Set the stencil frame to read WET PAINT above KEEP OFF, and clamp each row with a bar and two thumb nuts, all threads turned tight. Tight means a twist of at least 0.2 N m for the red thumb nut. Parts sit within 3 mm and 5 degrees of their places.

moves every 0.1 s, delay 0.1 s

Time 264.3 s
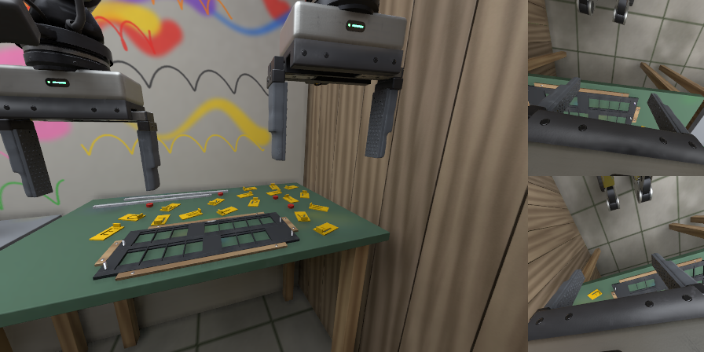C512 R519506300500600500402500480110e578479269 L449517302500600500402500480110e413481243 E488513

hold
R500498500 L500498500
R500493500e500493500 L500493500e500493500
R500487500e500486500 L500487500e500486500
R500481500e500481500 L500481500e500481500
R500476500e498479500 L500476500e501479500
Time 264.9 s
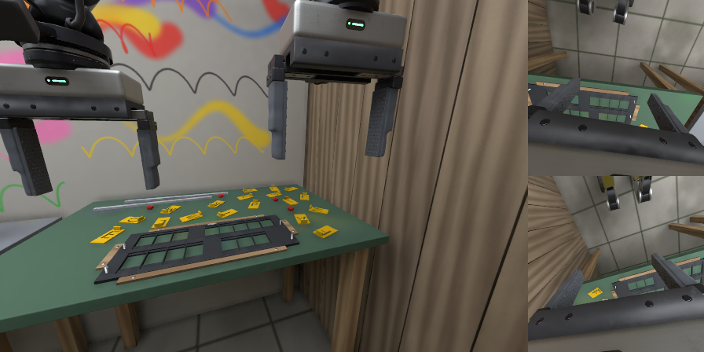C512 R519506300500600500402500480110e578480269 L449517302500600500402500480110e413482243 E488513

R500473500e498478500 L500474500e502478501
R500476500e499479500 L500476500e501479500
R500479500e500480500 L500479500e500480500
R500482500e501480500 L500481500e499480500
R500481500e501479500 L500481500e499479500
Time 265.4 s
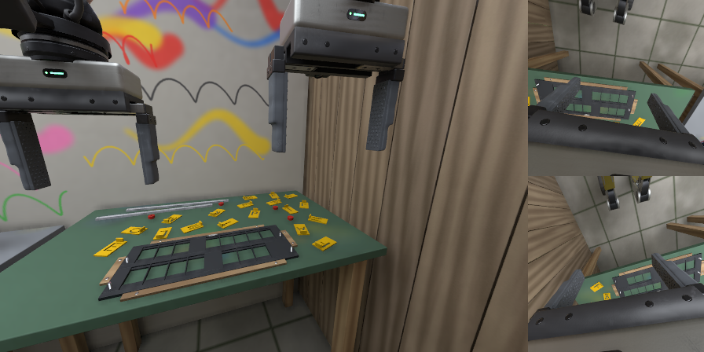C512 R519504300500600500402500480110e577479269 L449515302500600500402500480110e413481243 E488513

R500478500e500478500 L500479500e500478500
R500478500e500478500 L500478500e500478500
R500479500e500479500 L500478500e500478500
R500479500e500479500 L500479500e500479500
R500479500e500479500 L500479500e500479500
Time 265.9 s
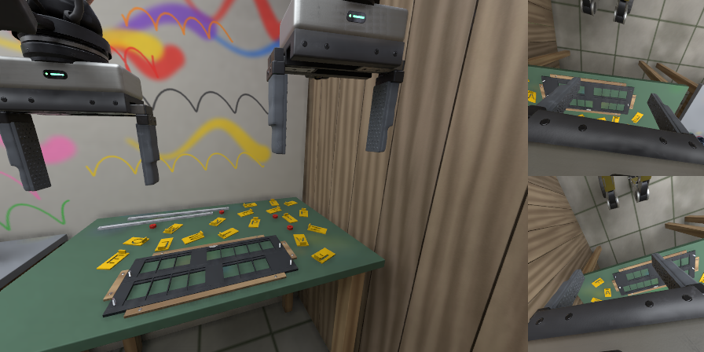C512 R519505300500600500402500480110e577479269 L449515302500600500402500480110e413481243 E488513

R500480500e500479500 L500480500e500479500
R500482500e501480500 L500482500e499480500
R500487500e503481500 L500487500e498481499
R500493500e502488500 L500493500e498488500
hold
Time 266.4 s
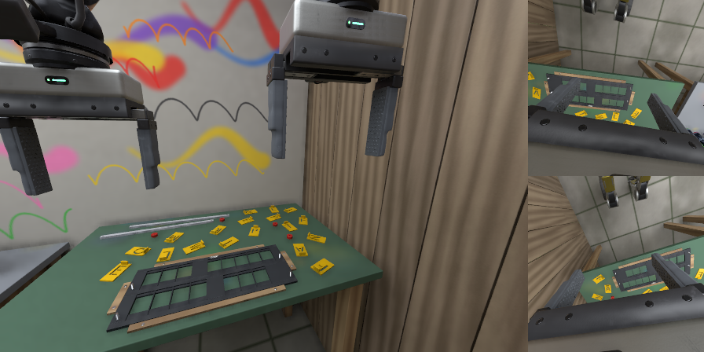C512 R519507300500600500402500480110e578480269 L449517302500600500402500480110e413482243 E488513

hold
hold
hold
B501500500
B507500501
B517500503
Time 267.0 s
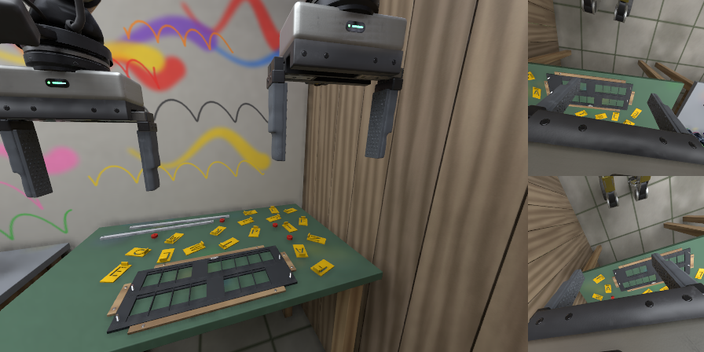C512 R519507300500600500402500480110e578479269 L449517302500600500402500480110e412481243 E488513

B528500504
B538500505
B546500507
B554501508
B560501509
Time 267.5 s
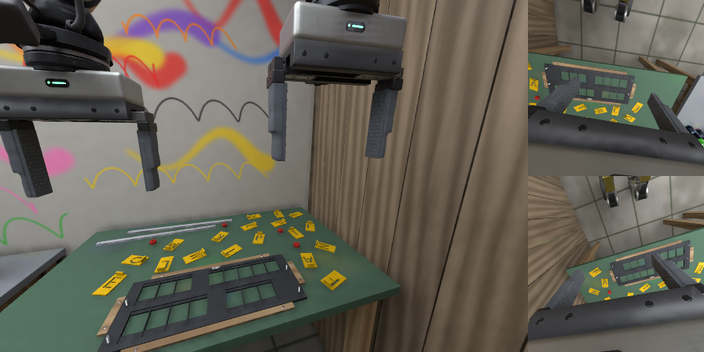C512 R519506300500600500402500480110e578479269 L449517302500600500402500480110e412481243 E488513

B565501509
B567500510
B569500510
B568501510
B566501510
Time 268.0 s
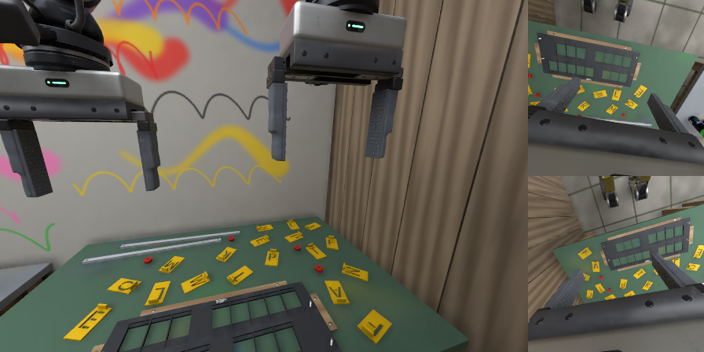C512 R519506300500600500402500480110e577479273 L449517302500600500402500480110e412481246 E488513

B562501510
B557500509
B550500507
B542500506
B533500505
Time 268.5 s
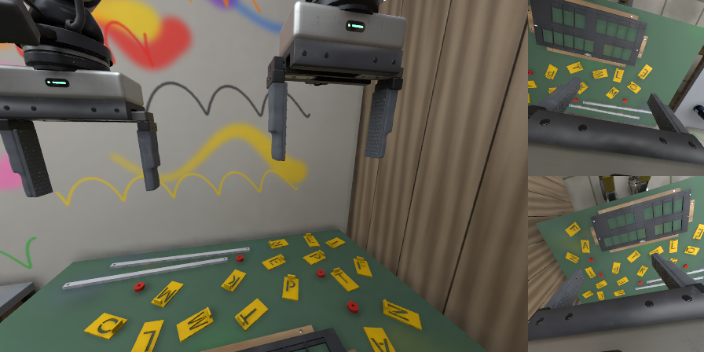C513 R519507300500600500402500480110e578479269 L449517302500600500402500480110e413481242 E488513

B523500503
B512500502
hold
hold
hold
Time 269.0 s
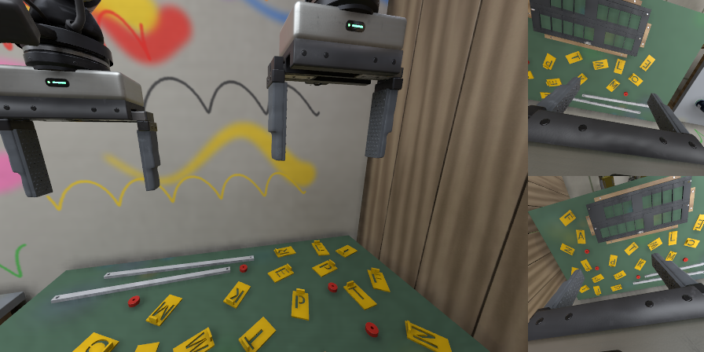C513 R519507300500600500402500480110e578479269 L449517302500600500402500480110e413481242 E488513

hold
hold
E503508
E510532
E520565
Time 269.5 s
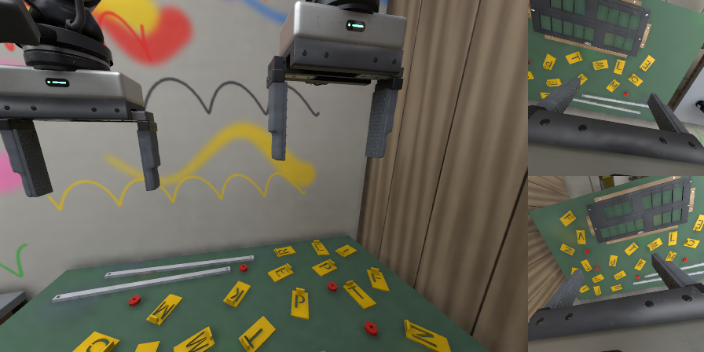C512 R519506300500600500402500480110e578479269 L449517302500600500402500480110e412481243 E488513

E530596
E535612
E534609
E527586
E516552
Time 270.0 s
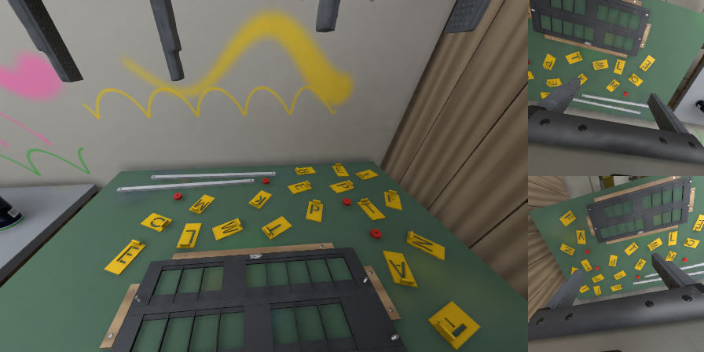C539 R529496299500600500400500494110e583468259 L460506311500600500400500494110e416470257 E497539

hold
hold
hold
hold
hold
hold
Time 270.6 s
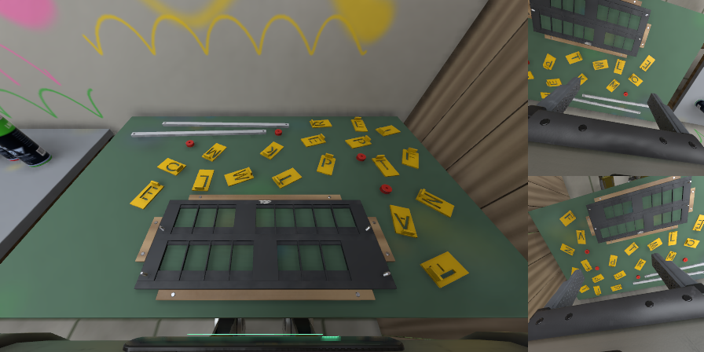C549 R533492299500600500400500500110e585464257 L465503315500600500400500500110e417467264 E500550

B501500500
B506500500
B512500500
B512500500
hold
hold
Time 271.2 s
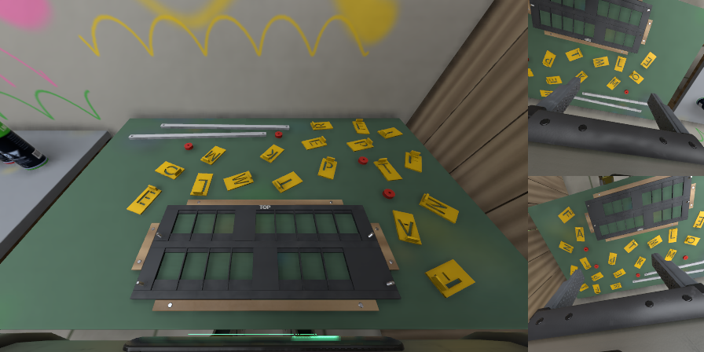C549 R533492299500600500400500500110e585464256 L465503315500600500400500500110e417466263 E500550

hold
hold
hold
hold
hold
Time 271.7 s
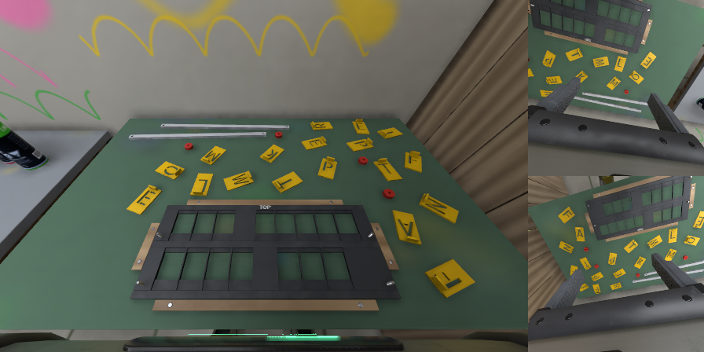C549 R533492299500600500400500500110e585464257 L465503315500600500400500500110e417467264 E500550

hold
hold
R506509505500504500491 L495511501500496500488e491505502
R512520510500509500472 L489524501500490500464e481512505
R520533517500514500500e523517511 L482538503500484500500e471520508
R525542521500517500478e529523515 L477547504500481500472e468523506
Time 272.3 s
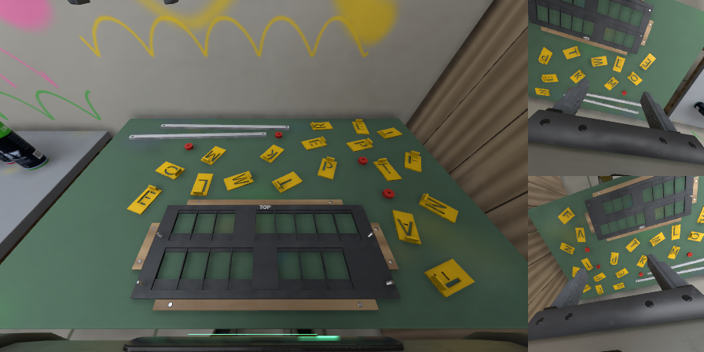C549 R535496301500600500400500506083e587466257 L463508315500600500400500493074e414469265 E500550

R530548525500520500500 L474555504500478500500e467526505
R531550526500522500479e527526512 L473559504500476500472e468529504
R531551526500522500500 L472560503500475500500e468534505
R532552527500522500479e523528510 L472560504500475500500e470536504
R532552526500522500500e521529511 L471559504500475500500e473538503
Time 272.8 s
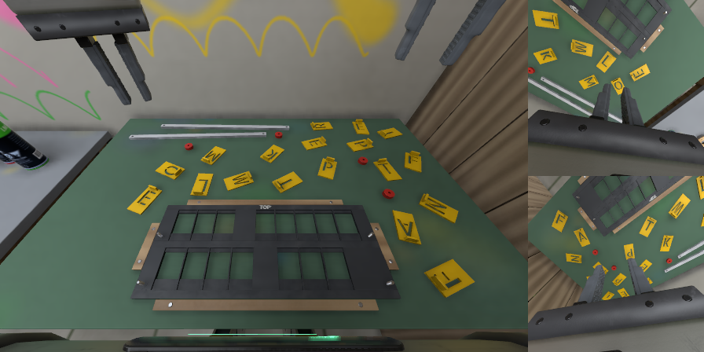C549 R551521314500600500409500542039e601479264 L449537317500600500411500454018e396484268 E500550

R532552526501523500500e520532512 L471559504500475500500e475539501
R532552526501523500500e517531511 L472560504500475500500e477541500
R532552526500522500500e514531511 L472560504500476500500e480540498
R532552527500522499500e512533512 L473557503500477500500e484537496
R532551527501522499500e508531511 L476552503500479501500e488531496
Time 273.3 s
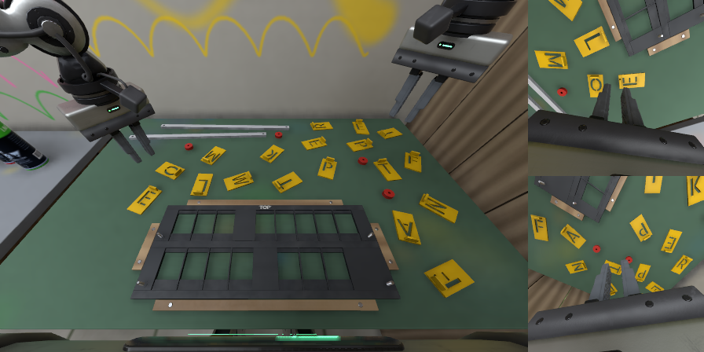C549 R568549328499600500434500575018e611495270 L434569319500600500441500419018e384505268 E500550

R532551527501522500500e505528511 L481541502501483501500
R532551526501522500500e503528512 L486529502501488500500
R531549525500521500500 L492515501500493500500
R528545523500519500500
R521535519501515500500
